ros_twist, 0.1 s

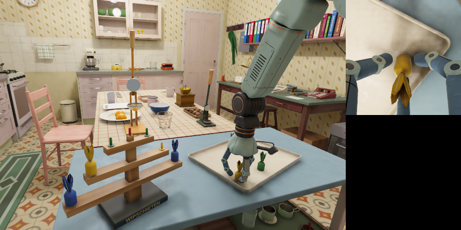R 461 -4 788, 3 -2 -100, -26 97 -2, 36, tips 0 -26 146, 22 13 146, -22 13 146. Base. Camera -51 395 1177, 92 -28 -29, -29 -96 2

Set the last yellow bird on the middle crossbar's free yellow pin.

twist: {linear: {x: -0.002, y: 0.000, z: -0.003}, angular: {x: 0.00, y: 0.00, z: 0.00}}
gripper: {position: 0.028}
thumb: {thumb_x: 0.000, thumb_y: 0.015, thumb_z: 0.000}
index: {index_x: -0.012, index_y: -0.009, index_z: 0.000}
middle: {middle_x: 0.014, middle_y: -0.008, middle_z: 0.000}
cmd_vel: {linear: {x: 0.000, y: 0.000}, angular: {z: 0.00}}
